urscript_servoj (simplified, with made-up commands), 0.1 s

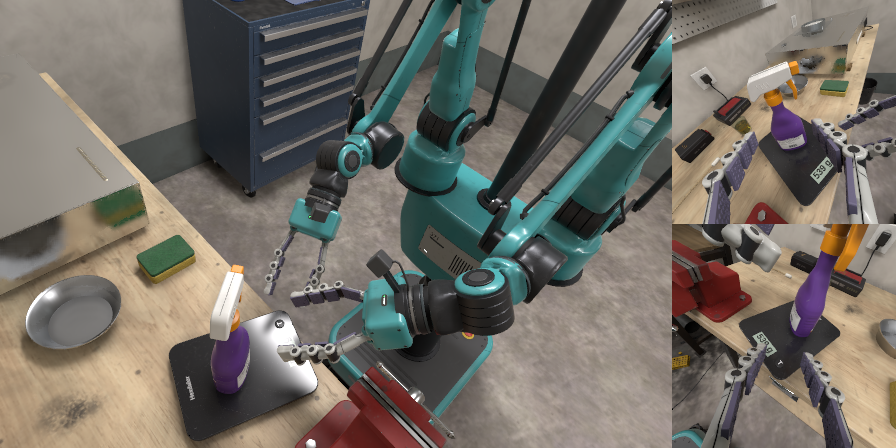R joints 1 18 150 29 45 142, 589 -100 92, 71 33 -62, 42 -91 0, 52. L joints -1 22 131 55 53 106, 662 -5 189, 58 -67 -46, -79 -61 -10, 80. Torso joints 150. Camera 888 198 726, -55 -41 -72, -70 70 14
right: servoj([0.0159, 0.3136, 2.6125, 0.5058, 0.7812, 2.4763])
right: rq_move(140)
left: servoj([-0.0245, 0.3905, 2.2843, 0.9560, 0.9325, 1.8580])
left: rq_move(79)
set_torso([0.150])

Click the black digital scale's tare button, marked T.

right: servoj([0.0124, 0.3270, 2.6221, 0.5027, 0.7801, 2.4810])
left: servoj([-0.0247, 0.3905, 2.2847, 0.9561, 0.9315, 1.8563])
